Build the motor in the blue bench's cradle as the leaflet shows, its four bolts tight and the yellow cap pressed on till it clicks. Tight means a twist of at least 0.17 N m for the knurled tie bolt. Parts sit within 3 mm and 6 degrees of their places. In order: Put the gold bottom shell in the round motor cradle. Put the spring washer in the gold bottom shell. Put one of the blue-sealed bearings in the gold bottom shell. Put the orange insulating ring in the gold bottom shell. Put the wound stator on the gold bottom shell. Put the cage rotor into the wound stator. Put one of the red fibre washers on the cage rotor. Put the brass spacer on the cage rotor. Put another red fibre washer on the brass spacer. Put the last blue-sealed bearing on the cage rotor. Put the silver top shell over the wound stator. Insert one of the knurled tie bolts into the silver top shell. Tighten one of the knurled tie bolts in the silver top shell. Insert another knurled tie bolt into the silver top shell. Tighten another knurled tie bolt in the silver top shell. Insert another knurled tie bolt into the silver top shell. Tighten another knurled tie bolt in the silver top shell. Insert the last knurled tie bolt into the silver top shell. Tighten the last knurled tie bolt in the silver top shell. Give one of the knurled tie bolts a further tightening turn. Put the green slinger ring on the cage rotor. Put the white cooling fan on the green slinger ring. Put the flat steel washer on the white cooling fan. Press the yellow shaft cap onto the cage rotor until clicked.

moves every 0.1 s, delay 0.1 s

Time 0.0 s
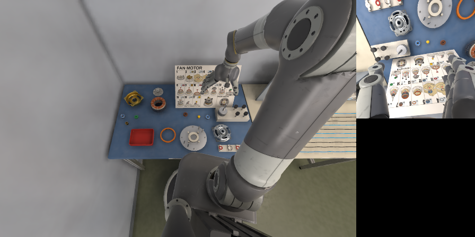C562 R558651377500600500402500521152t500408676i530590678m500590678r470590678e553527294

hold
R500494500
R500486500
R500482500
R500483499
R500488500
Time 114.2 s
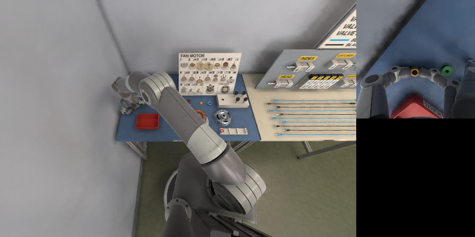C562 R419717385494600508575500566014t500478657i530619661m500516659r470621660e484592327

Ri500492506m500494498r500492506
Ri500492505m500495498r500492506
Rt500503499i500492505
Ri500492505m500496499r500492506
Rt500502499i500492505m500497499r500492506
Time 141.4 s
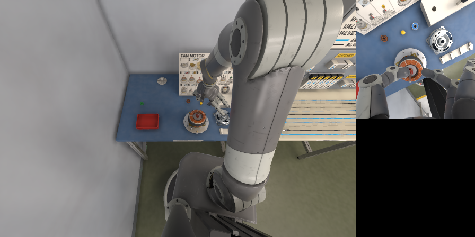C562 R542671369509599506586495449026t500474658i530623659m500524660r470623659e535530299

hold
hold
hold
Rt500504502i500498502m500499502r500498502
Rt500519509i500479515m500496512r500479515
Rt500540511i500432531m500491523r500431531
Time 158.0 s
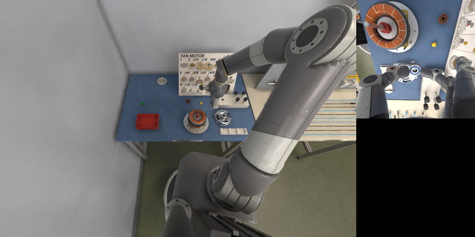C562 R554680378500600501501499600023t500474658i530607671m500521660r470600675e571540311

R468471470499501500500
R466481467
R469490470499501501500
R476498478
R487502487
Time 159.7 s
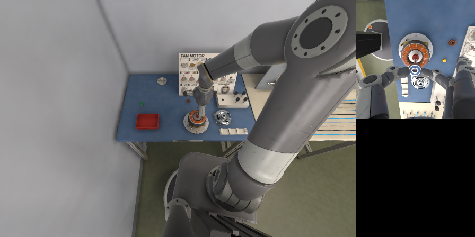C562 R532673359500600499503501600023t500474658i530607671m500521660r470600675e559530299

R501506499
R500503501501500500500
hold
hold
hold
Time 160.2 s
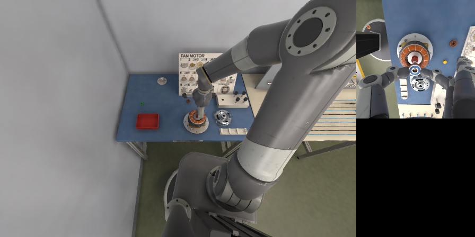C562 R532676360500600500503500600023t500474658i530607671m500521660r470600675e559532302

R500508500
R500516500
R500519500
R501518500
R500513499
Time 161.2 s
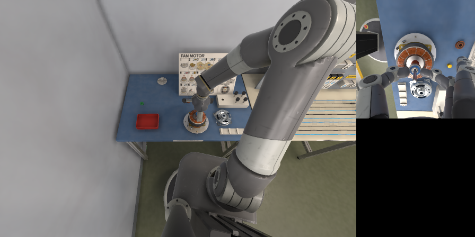C562 R532687360501600500503500600023t500474658i530607671m500521660r470600675e559537311

R500502500
hold
hold
Rt500503499m500496499
Rt500501500m500499500
Rt500498500m500502500
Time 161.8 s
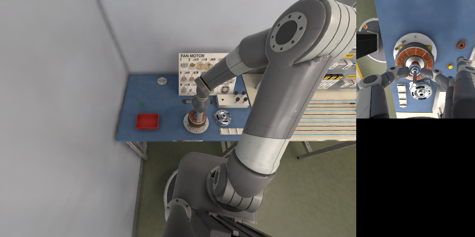C562 R532689360500600500503500600023t500474658i530607671m500521660r470600675e559538312

Rt500497500m500503500
Ri500502499m500505500r500503498
Rt500499500i500510493m500503500r500514491
Ri500508494r500515490
Rr500516489
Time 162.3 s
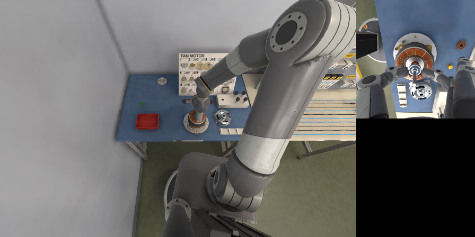C562 R532689360500600500503500600029t500472658i530610669m500525661r470604672e559538312

R500496500t500501500i500507494r500513490
R500489500i500509492r500510492
R500481500i500508493
R500474500
R500473500
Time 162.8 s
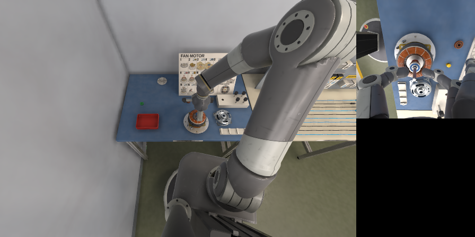C562 R532686360500600500503500600029t500473658i530621660m500525661r470623659e559535308

R500478500i500501499r500501499
R500487500
hold
hold
hold
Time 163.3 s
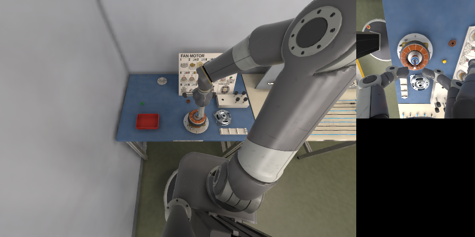C562 R532675360501600500503500600029t500473658i530624657m500525661r470625657e559531301

hold
hold
Rt500497503m500503502
Rt500488511m500516512
Rt500461521m500540520
Rt500448517m500550515
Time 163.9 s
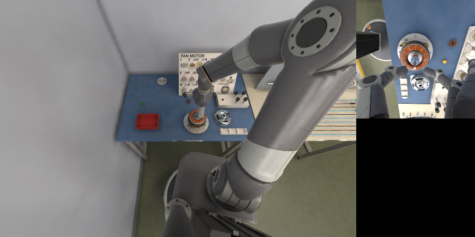C562 R532675360500600500503500600045t500466665i530624657m500535669r470625657e559531301

Rt500449506m500543505
Rt500469498
Rt500484497m500515498
Rt500493498
Rm500504499
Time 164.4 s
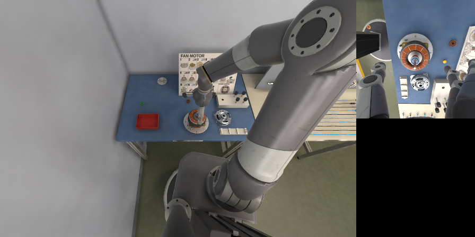C562 R532675360500600500503500600152t500409677i530624657m500589679r470625657e559531301

R503499500500503500500t500507499m500490499
R508498501500508500500t500512500m500488500
R516497502500515500500t500510499m500490499
R524497504500521500500t500502499
R529499505500525500500t500500499m500499500
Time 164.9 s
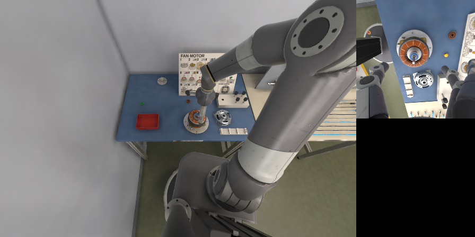C562 R536674360501600500515500599137t500418677i530624657m500579678r470625657e559531300

R534501506500526500500t500501499
R537502507500526500500t500501500i500500501m500496501r500499501
R539504507500526500500t500504502i500496504m500490502r500495504
R539507506500527500500t500501500i500501500m500501500r500501500
R539509506501527500500i500501499m500504499
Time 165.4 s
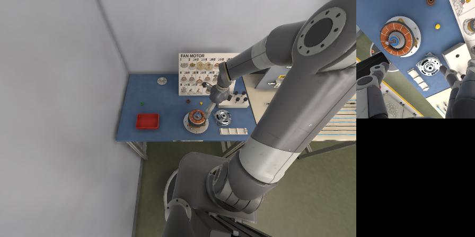C562 R557675364500600499565501576129t500420677i530623658m500572679r470622659e563531300

R537512506501526499500r500503498
R536516505500526499500e514511512
R533521506500525500500i500503497
R529527505500524500500
R520527503501519499500
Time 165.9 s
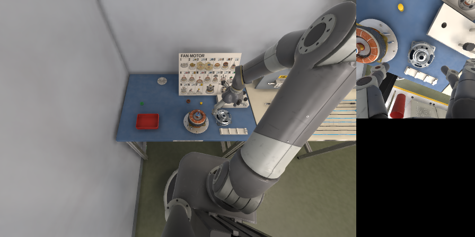C562 R575683367499600499592501540134t500420676i530622660m500577678r470625657e571537306

R511523502501512499500
R505515501501505499500
hold
hold
R499499500500500500500
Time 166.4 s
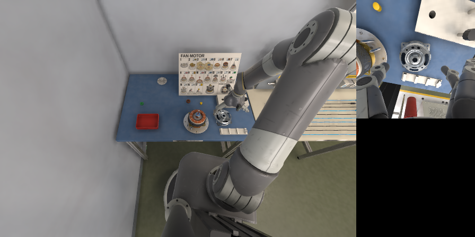C562 R581693368500600500598500520134t500420676i530622660m500578678r470625657e573543313

hold
hold
hold
hold
R500509500
R500519500
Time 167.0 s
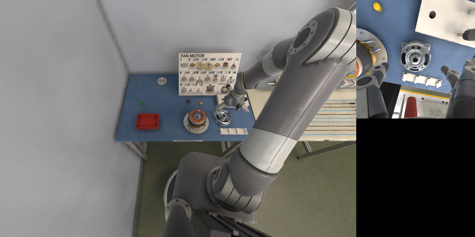C562 R581693368500600500598500520134t500420676i530622660m500578678r470625657e573542313

R499526500
R499529500
R500526500
R500520501
R500513501
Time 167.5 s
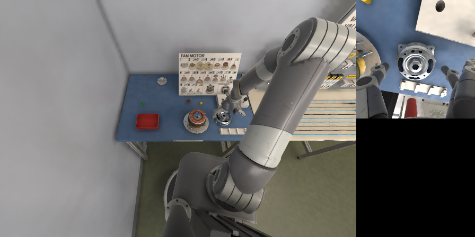C562 R581705368500600499598501520134t500420676i530622660m500578678r470625657e575551321

R500509499
hold
hold
hold
hold
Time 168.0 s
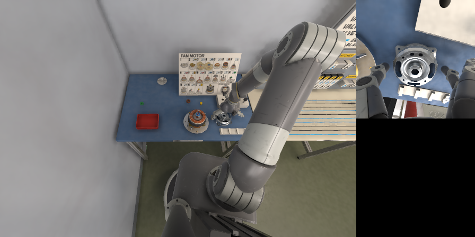C562 R581711368500600500598500520134t500420676i530622660m500578678r470625657e575553324

hold
Rt500509500i500503497m500491500
Rt500512500m500488500
Rt500511500m500488500
Rt500507500i500503497m500495500
Rt500505500m500495500
Rt500497501m500493501
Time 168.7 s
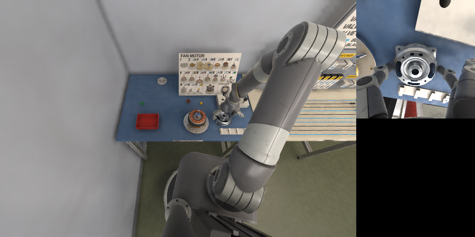C562 R581711368500600500598500520111t500431676i530621660m500566678r470625657e575553324

Rt500505502i500500499m500479501r500496503
Rt500515502i500497503m500467498r500493506
Rt500521501i500494505m500467497r500493506
R499501500t500525500i500494505m500465495r500492506
Rt500527499i500493505r500492506
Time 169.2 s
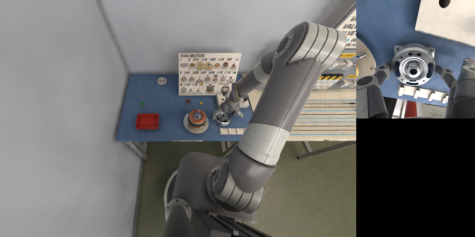C562 R581711368500600500598500520107t500429677i530617664m500559678r470619662e575553324

Rt500524500i500494504m500466496r500492506
Rt500522500i500496503m500468496r500492505
Rt500520500i500495503m500470497r500492505
Rt500518501m500472498r500493504
Rt500517501i500498501m500474498r500493504
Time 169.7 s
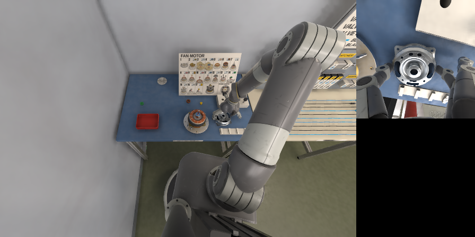C562 R580711368500600500598500520107t500430676i530608670m500560678r470607671e575553324

Rt500516501i500497501m500476498r500494503
Rt500515501i500497502m500477499r500495502
Ri500496502m500478499r500496502
Rt500514501i500496502m500479499r500496502
Ri500498501
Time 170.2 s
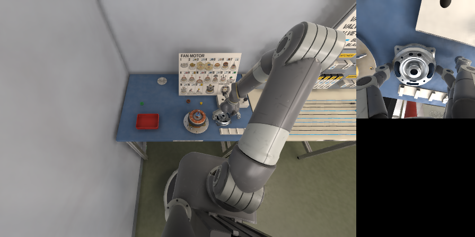C562 R580711368500600500598500520107t500430676i530603673m500561678r470598675e575553324

R500493500t500517501i500498501m500477499
R499481499t500524501i500498501m500467497r500499500
R498473499500496500500t500526501m500464496
R497470498500488500500
R496472496500483500500i500498500m500463495
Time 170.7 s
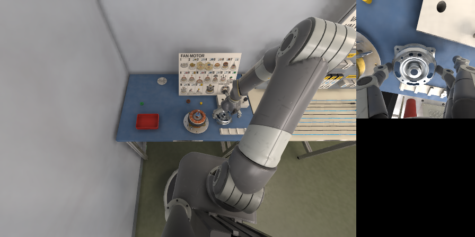C562 R580704368500600500597500522107t500431676i530599675m500561678r470595676e574549320

R496475496500481500500
R496479496500481500500i500498501
R496481496499482500500t500525500i500498501e506490484
R495482496499482501500e506491485
R496484495500481501500e502491486
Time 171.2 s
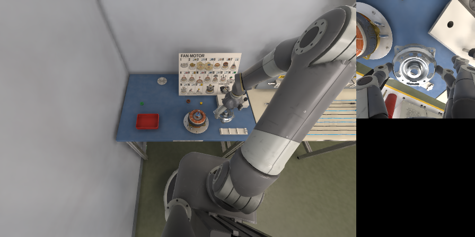C562 R578691366500600500584499554107t500430676i530596676m500560678r470595676e575540310

R495485495500481500500e501492487
R494486495500482500500
R494486496500482500500
R494488496499482500500
R494489496499481500500
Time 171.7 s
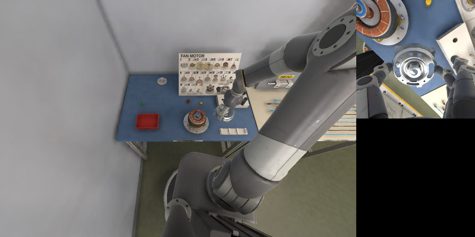C562 R575683363500600501559499580107t500430676i530595676m500560678r470595676e575536302

R494489496500481500500
R494489496500481501500
R494490495499482501500
R493491496499482500500
R493492497500482500500
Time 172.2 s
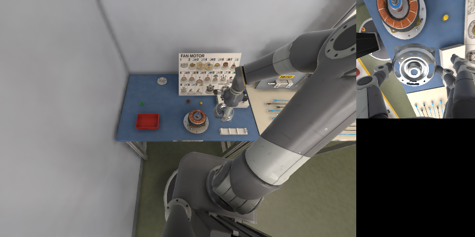C562 R571677361500600500526500596107t500430676i530595676m500560678r470595676e575533297

R493492496500482500500
R493492496500481500500
R493492497500481500500
R492493497500482500500
R492493497500482500500
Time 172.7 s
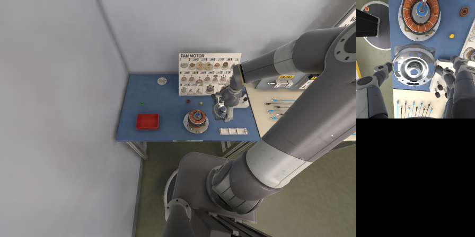C562 R567673359500600500490500600107t500430676i530595676m500560678r470595676e574531293

R493494497499482500500
R493494497499481500500
R492495498500481500500
R492495497500482500500e504500495
R492495497500482501500e504500495
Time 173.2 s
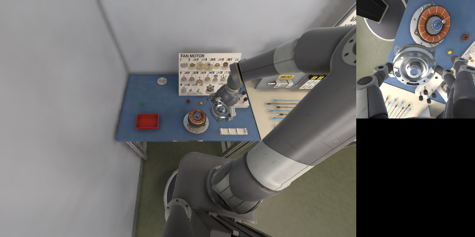C562 R563670357500600500456500590107t500430676i530595676m500560678r470595676e573529290

R493495498500481501500e502499496
R492495498500481500500e501499497
R492496498500482500500e501500497
R492496498500482500500
R492496499500482500500
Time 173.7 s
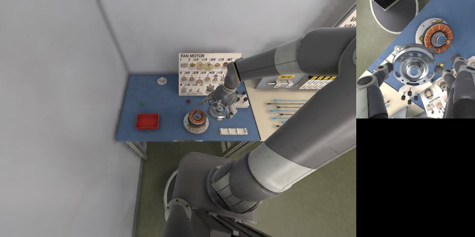C562 R559668356500600500427500568107t500430676i530595676m500560678r470595676e575529288

R492496499500482500500
R492497499500482500500
R492497499500481500500
R492497499500481500500
R492498499500482500500
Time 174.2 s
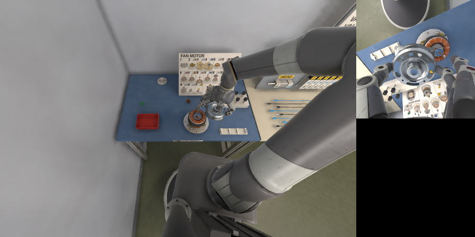C562 R554666356500600500407500538107t500430676i530595676m500560678r470595676e575529287

R492498499499482500500
R492498500499482500500
R492498501500481500500
R492498500500481500500
R492498500500482500500
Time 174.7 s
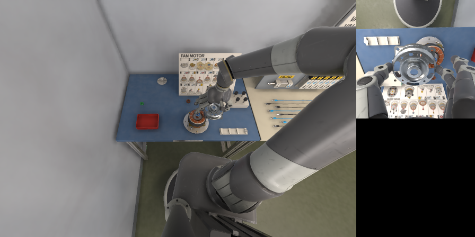C562 R550665355500600500400500502107t500430676i530595676m500560678r470595676e577529287

R492499500500482500500e508504502
R492499501500481500500e508504503
R492499501500482500500
R492499501500482500500
R492500501500481501500
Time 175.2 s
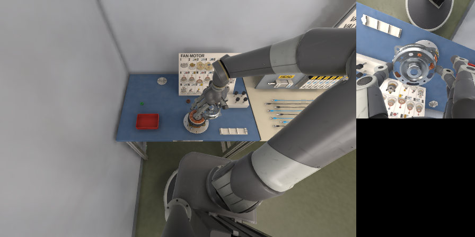C562 R545665356500600500406500467107t500430676i530595676m500560678r470595676e579531289

R492500501500481501500
R493499501500482500500
R493500501500482500500
R492500502501481500500
R493500502501481500500
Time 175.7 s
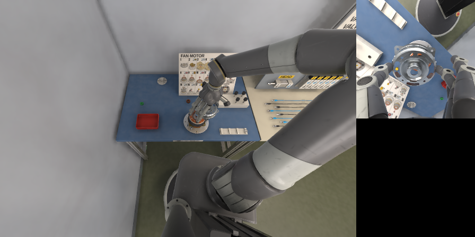C562 R541665356500600500424500436107t500430676i530595676m500560678r470595676e583533291

R493501501500482500500
R493501502500482500500
R493501503500482500500
R493501502500482500500
R494501502500481500500
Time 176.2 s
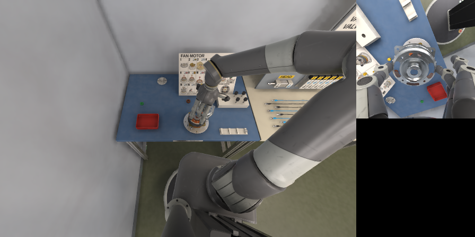C562 R537665357500600500451500413107t500430676i530595676m500560678r470595676e585536295

R494501503500481500500
R495502503500482500500
R495502502500483500500
R496502501500485500500
R496502501500488500500
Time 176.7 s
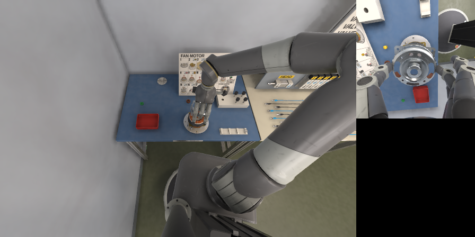C562 R534667359500600500485500401107t500430676i530595676m500560678r470595676e587539299

R496503501500491500500e505506506
R497503501500494500500
R499501500
hold
hold
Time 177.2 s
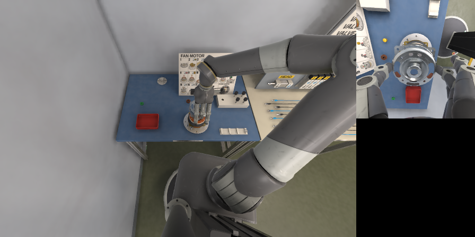C562 R533668359500600500500500400107t500430676i530595676m500560678r470595676e589542302

hold
hold
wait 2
R500509499
R500519498500499501500
R500525498
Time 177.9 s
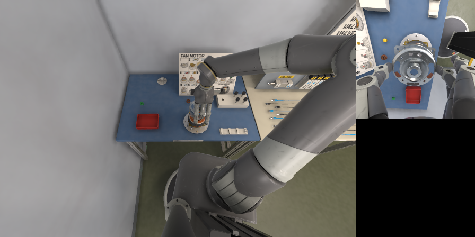C562 R533670359500600500500500400107t500430676i530595676m500560678r470595676e589543303

R501524498500499501500
R500521498
R500516499
R500509500
hold
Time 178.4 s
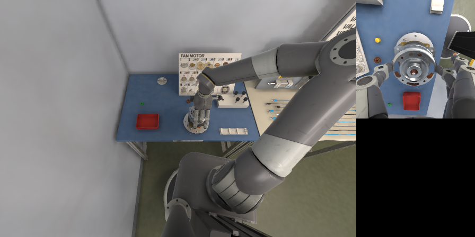C562 R533682358498600499502499400107t500430676i530595676m500560678r470595676e590548310

hold
hold
hold
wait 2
R500504500
R500508500
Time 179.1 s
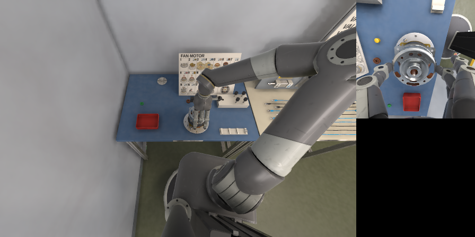C562 R533683358499600499502499400107t500430676i530595676m500560678r470595676e590548310

R500508500499500500500
R501506500
R501505500
R500505500
R500506500
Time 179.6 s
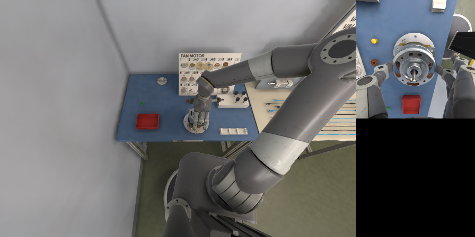C562 R533687358499600498502498400107t500430676i530595676m500560678r470595676e590551313

R500506500
R500505500
R500504500
hold
hold
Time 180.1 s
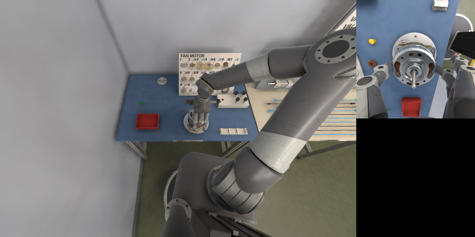C562 R533690358499600499502499400106t500431676i530595676m500560678r470595676e590553315

R500501499t500518501m500472498
Rt500506500m500490500
Rt500499500m500501500
Rt500498500m500502500
R500500500t500497501m500503500
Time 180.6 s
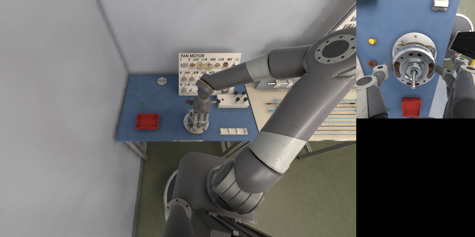C562 R533690358499600499502499400109t500429676i530595676m500561678r470595676e590552315

Rt500497501m500504500
Rt500492501i500515492m500512500r500514492
Rt500494500i500520489r500517491
Rt500497499i500520488m500507500r500517490
Rt500502499i500515489r500515490
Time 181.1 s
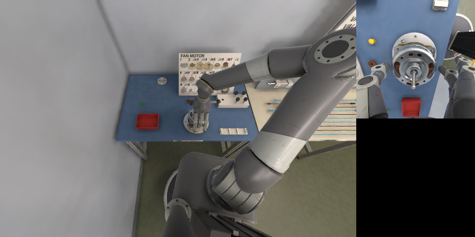C562 R533690358499600499502499400128t500421677i530607670m500572678r470606671e590553315

Ri500510491r500513490
Ri500507494
R500499500r500505495
R500491500i500503498
R500481500
